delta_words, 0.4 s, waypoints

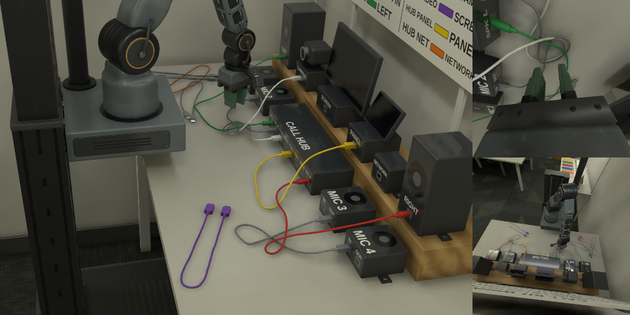R 29 794 1638, -1 100 0, -69 -1 -73, 26. Base. Camera 889, 2 51 86, 100 -4 0

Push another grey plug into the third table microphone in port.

R left 56 down 12 away 58 tipnear 1 cw 37 tipright 1 B500500500
